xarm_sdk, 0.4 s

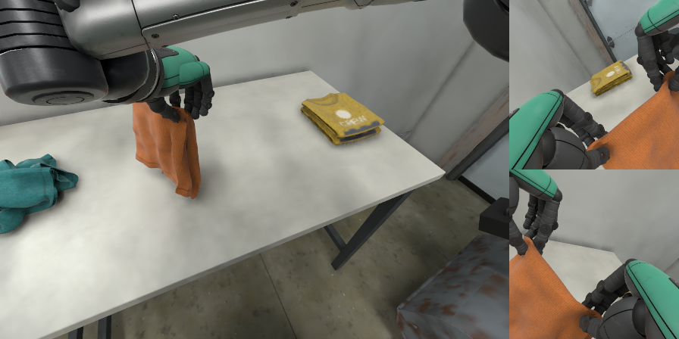R 489 93 225, 32 3 -95, 89 -34 30, 2, tips 17 35 124, 23 52 126, 4 52 126, -12 47 122, -28 49 109. L 583 185 228, 0 -33 -94, -40 86 -30, 2, tips 17 -33 124, 26 -51 126, 5 -51 126, -13 -47 122, -28 -49 109. Base. Head -4 36. Camera 176 -6 421, 67 -6 -74, -7 -100 1
right.set_servo_cartesian([488.6, 92.9, 224.6, 162.6, -7.7, 71.5])
right.set_gripper_position(22)
right.move_thumb(16.9, 34.9, 124.4)
right.move_index(23.2, 52.3, 126.2)
right.move_middle(3.9, 52.4, 126.4)
right.move_ring(-12.4, 47.3, 121.6)
right.move_little(-27.9, 48.7, 108.9)
left.set_servo_cartesian([583.2, 185.1, 228.4, -162.3, -7.6, -157.3])
left.set_gripper_position(22)
left.move_thumb(17.1, -33.3, 124.4)
left.move_index(25.7, -51.0, 126.0)
left.move_middle(4.8, -50.5, 126.5)
left.move_ring(-12.7, -47.0, 121.8)
left.move_little(-27.6, -49.2, 108.8)
base.move(0.0, 0.0, 0.0)
head.move(-3.9, 36.1)

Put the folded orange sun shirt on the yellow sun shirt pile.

right.set_servo_cartesian([510.1, 71.5, 252.6, 158.9, -7.5, 78.8])
right.set_gripper_position(0)
right.move_thumb(17.7, 55.8, 116.1)
right.move_index(20.0, 37.8, 120.1)
right.move_middle(4.4, 45.0, 122.5)
right.move_ring(-12.4, 47.9, 121.6)
right.move_little(-27.8, 49.3, 108.9)
left.set_servo_cartesian([591.4, 174.5, 256.4, -158.7, -6.9, -150.0])
left.set_gripper_position(2)
left.move_thumb(17.3, -54.8, 116.4)
left.move_index(19.8, -36.4, 119.7)
left.move_middle(4.3, -42.2, 121.9)
left.move_ring(-12.7, -47.6, 121.7)
left.move_little(-27.8, -49.5, 108.7)
